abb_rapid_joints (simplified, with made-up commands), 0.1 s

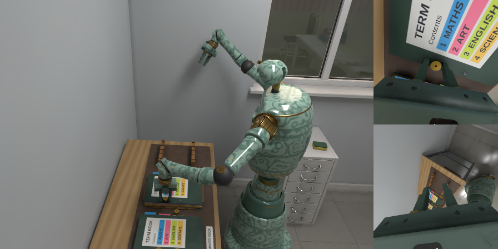R joints 103 41 -46 60 141 -134 -73, 593 -313 502, 31 48 -82, -45 -69 -57, 34. L joints 42 66 -44 79 101 -96 154, 450 515 62, 0 0 -100, -87 -49 0, 34. Torso joints 337. Base. Camera -64 1501 1193, 33 -79 -52, -91 -40 3
T_ROB_R: MoveAbsJ [103.4,40.7,-46.1,59.7,140.8,-134.3,-72.7], v10, fine, tool0;
T_ROB_R: g_MoveTo 33.8;
T_ROB_L: MoveAbsJ [42.2,65.6,-44.4,78.7,100.6,-95.7,154.2], v10, fine, tool0;
T_ROB_L: g_MoveTo 33.8;
Set_torso [337.1];
Set_base [0.0,0.0,0.0];

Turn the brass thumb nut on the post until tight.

T_ROB_L: MoveAbsJ [42.2,65.7,-44.5,79.0,100.7,-95.8,154.5], v20, fine, tool0;
T_ROB_L: g_MoveTo 12.8;
